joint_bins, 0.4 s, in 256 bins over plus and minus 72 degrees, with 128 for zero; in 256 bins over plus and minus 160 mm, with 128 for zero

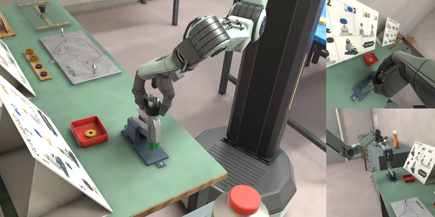R joints -13 36 76 -40 -113 84, 692 8 171, 0 0 -100, 5 -100 0, 35, tips 19 28 148, 31 82 150, 8 82 149, -14 52 68. Torso joints 684. Base. Camera 1302 503 747, -64 -48 -60, -63 77 5

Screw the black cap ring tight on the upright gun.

128 126 131 128 130 123 87 125 111 131 129 138 130 128 137 131 128 128 128 128 128 128 128
